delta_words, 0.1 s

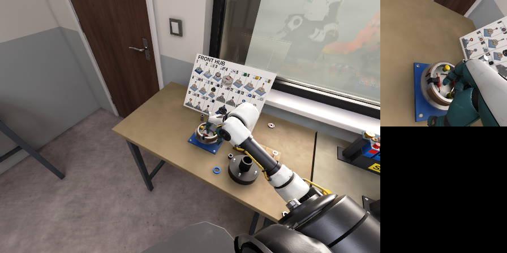R 101 558 467, -5 100 -2, -47 0 88, 42, tips 15 8 124, 15 86 126, 6 44 75, -10 40 66, -21 39 60. Base. Head -27 46. Camera 653, 0 73 69, 100 0 0

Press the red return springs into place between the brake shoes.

R left 1t499500500i500500500m500500500l500500500 B500500500
